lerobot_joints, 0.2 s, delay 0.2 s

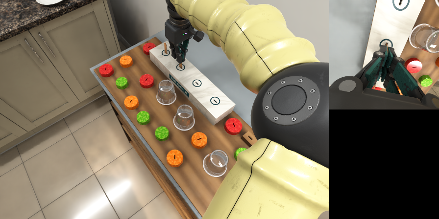R joints 124 11 46 74 -46 -70 -19, 874 -6 995, 0 0 -100, -88 48 0, 1. Torso joints 551. Camera 360 -203 1566, 44 23 -87, 41 -91 -3
{"j1.pos": 123.7, "j2.pos": 11.1, "j3.pos": 46.2, "j4.pos": 74.5, "j5.pos": -45.5, "j6.pos": -70.3, "j7.pos": -19.2, "grip.pos": 1, "t1.pos": 551.4}

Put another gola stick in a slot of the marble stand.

{"j1.pos": 123.1, "j2.pos": 11.6, "j3.pos": 46.7, "j4.pos": 75.1, "j5.pos": -46.7, "j6.pos": -69.5, "j7.pos": -18.5, "grip.pos": 19, "t1.pos": 551.1}
